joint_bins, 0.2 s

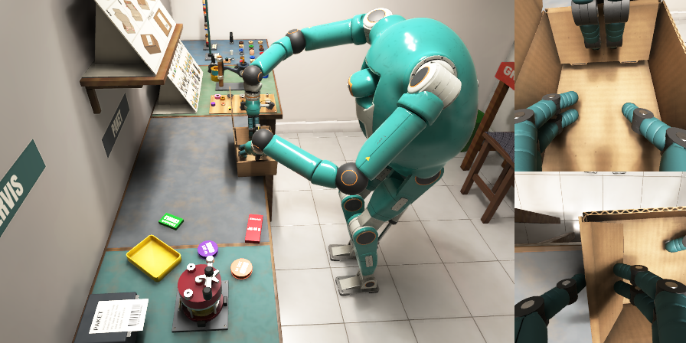R joints 79 41 -67 84 77 -81 -35, 520 -99 47, -1 8 -100, -5 100 8, 30, tips 0 -24 146, 12 23 146, -12 23 146. L joints 50 28 -32 84 71 -66 34, 520 9 23, 11 -68 -73, -99 -3 -12, 50, tips 0 34 145, 12 -33 146, -12 -33 147. Torso joints 454. Base. Camera 550 1109 838, -3 -77 -63, -100 4 0

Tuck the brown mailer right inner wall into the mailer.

136 113 114 117 116 114 138 61 128 128 128 128 128 128 128 128 129 128 128 128 128 128 128 128 108 128 128 128 128 128 128 128 128 128 128 128 128 128
